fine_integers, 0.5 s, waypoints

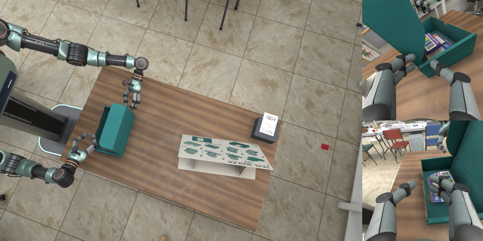R 457 -60 134, 4 91 -41, 100 -6 -4, 26, tips 0 -22 145, 12 21 146, -12 21 146. L 596 151 107, -12 -90 -41, -81 33 -49, 31, tips 0 25 146, 12 -23 147, -12 -23 147. Base. Camera 967 -157 1327, -6 24 -97, 97 24 -1
45656,-5971,13402,-15788,-14504,-9772,2619,0,-2217,14536,1152,2101,14635,-1151,2123,14599,59589,15057,10651,9416,-20275,12183,3055,0,2464,14550,1151,-2286,14681,-1152,-2316,14652,0,0,0

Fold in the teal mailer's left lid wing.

50732,-13189,23867,-16570,-10402,-9684,4557,0,-3434,14545,1151,3305,14645,-1151,3336,14616,57282,14118,8874,1401,-25063,13593,3363,0,2571,14535,1151,-2520,14682,-1152,-2430,14648,0,-6,2
